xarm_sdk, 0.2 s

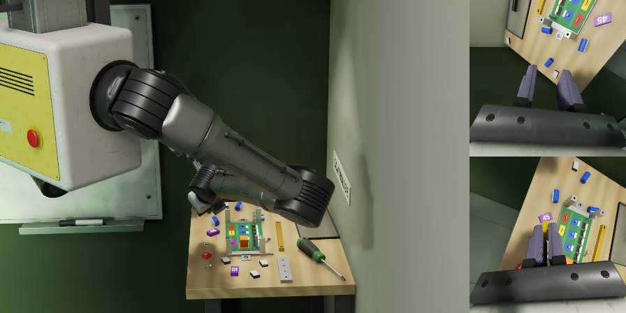R 437 45 115, 49 56 -66, 87 -28 41, 7. L 544 174 177, 38 -53 -76, -69 38 -61, 31. Base. Camera -758 -1237 884, 67 66 -34, 70 -72 -2
right.set_servo_cartesian([437.2, 45.0, 115.0, 148.5, -38.8, 93.0])
right.set_gripper_position(61)
left.set_servo_cartesian([544.2, 174.2, 176.7, -140.9, -12.9, -129.4])
left.set_gripper_position(283)
base.move(0.0, 0.0, 0.0)

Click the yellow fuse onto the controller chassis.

right.set_servo_cartesian([460.8, 47.8, 115.6, 140.1, -37.4, 101.6])
right.set_gripper_position(2)
left.set_servo_cartesian([544.3, 174.1, 176.4, -141.0, -12.9, -129.4])
base.move(0.1, 0.0, 0.0)
